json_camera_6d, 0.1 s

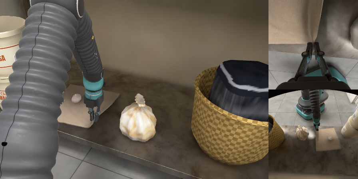R -175 122 972, -8 81 58, 97 20 -14, 6. Camera 870, 5 -82 -57
{"arm": {"position": [-0.175, 0.122, 0.972], "rotation": [0.225, -0.548, 0.806, 0.971, 0.198, -0.136], "gripper": 0.006}}

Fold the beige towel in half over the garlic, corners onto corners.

{"arm": {"position": [-0.205, 0.097, 0.963], "rotation": [0.224, -0.546, 0.807, 0.971, 0.197, -0.136], "gripper": 0.008}}
